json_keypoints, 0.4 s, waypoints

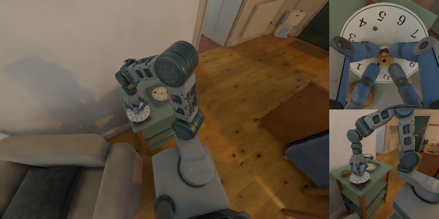R 450 248 104, 0 0 -100, 2 100 0, 26, tips 0 -23 157, 23 0 157, 0 23 157, -23 0 157. Base. Camera 10 151 714, 55 -10 -83, -17 -98 0
{"arm": {"points": [450.3, 248.3, 224.4, 449.8, 224.9, 104.4, 450.7, 271.1, 104.3], "thumb": [0.0, -22.6, 157.5], "index": [22.8, 0.0, 157.5], "middle": [0.0, 22.6, 157.2], "ring": [-22.7, 0.0, 157.5]}, "base": [0.0, 0.0, 0.000]}

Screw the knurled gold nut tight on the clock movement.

{"arm": {"points": [450.0, 248.1, 224.7, 468.1, 233.4, 104.8, 432.3, 262.4, 104.7], "thumb": [0.0, -22.2, 157.0], "index": [22.4, 0.0, 157.4], "middle": [0.0, 21.9, 157.3], "ring": [-22.5, 0.0, 157.1]}}
